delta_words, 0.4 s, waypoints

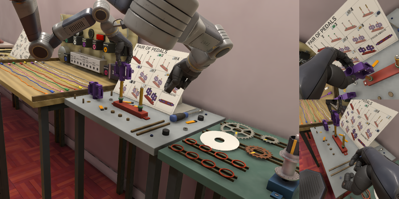R 70 212 775, -47 88 2, 4 0 100, 11, tips 18 29 106, 18 65 108, 7 43 74, -10 40 66, -21 39 60. L -100 185 1082, 0 100 3, -67 2 -74, 18, tips 15 -29 124, 24 -62 125, 7 -63 126, -10 -43 56, -22 -42 51. Base. Camera 390, 3 30 95, 100 -9 0

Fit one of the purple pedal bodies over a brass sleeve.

R right 0 open 1t500500500i499501500m500500499r500500500l500500500 L down 7 tipaway 0 close 14t504474491i498511496m499514494r500501500l500500500 B500500500
